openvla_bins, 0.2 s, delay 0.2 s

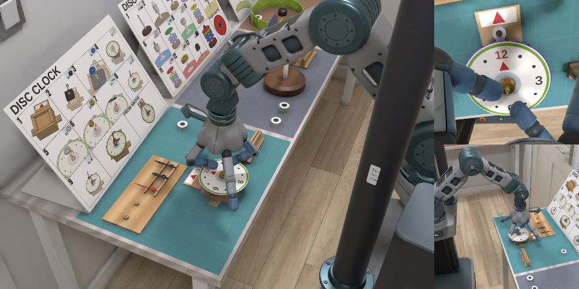R 12 61 1204, 0 74 68, 98 -13 14, 18, tips 0 -18 127, 124 0 138, 0 18 127, -123 0 139. Base. Camera 920, -1 -73 -68

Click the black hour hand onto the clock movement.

117 128 130 128 81 85 29 128 128 128 128 128 128 128 128 128 128 128 128 128 128 128
